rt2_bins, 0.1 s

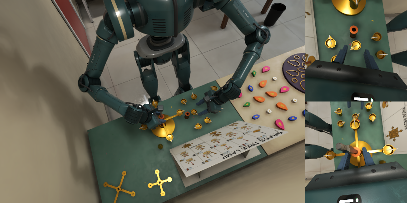R 405 -186 140, -5 54 -84, 99 10 0, 37. L 413 39 62, -17 -51 -84, -95 32 0, 50. Base. Camera 691 -263 913, -45 8 -89, 36 93 -9

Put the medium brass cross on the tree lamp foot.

0 132 118 134 128 128 121 169 128 128 128 128 128 128 138 128 128 128
